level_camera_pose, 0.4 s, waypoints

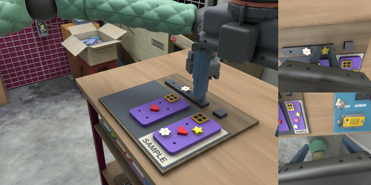R 125 182 259, 0 100 0, 65 0 -76, 110. L 171 380 609, 0 100 0, 23 0 -97, 26. Camera 426, -2 52 85, 100 3 0
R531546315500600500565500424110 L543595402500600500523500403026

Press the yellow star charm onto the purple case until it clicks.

L532589397500600500524500403000
